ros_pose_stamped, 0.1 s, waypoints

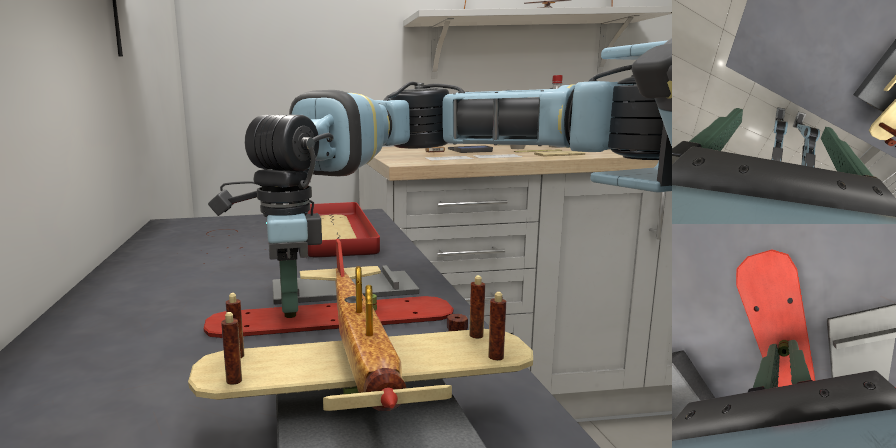R 533 -397 31, 0 0 -100, -24 -97 0, 15. L 445 169 202, 0 0 -100, 0 -100 0, 110. Base. Camera 713 254 288, -35 -91 -22, -93 36 -3
right_pose: {position: {x: 0.5333, y: -0.3972, z: 0.0314}, orientation: {x: 0.993, y: -0.122, z: 0.002, w: 0.000}}
right_gripper: {position: 0.0150}
left_pose: {position: {x: 0.4445, y: 0.1692, z: 0.2024}, orientation: {x: 1.000, y: 0.001, z: 0.000, w: 0.001}}
left_gripper: {position: 0.1100}
base: {forward: 0.0000, left: 0.0000, turn_left: 0.000}

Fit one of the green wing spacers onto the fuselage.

right_pose: {position: {x: 0.5338, y: -0.3959, z: 0.0514}, orientation: {x: 0.993, y: -0.122, z: 0.002, w: 0.000}}
right_gripper: {position: 0.0095}
base: {forward: 0.0003, left: 0.0000, turn_left: 0.000}
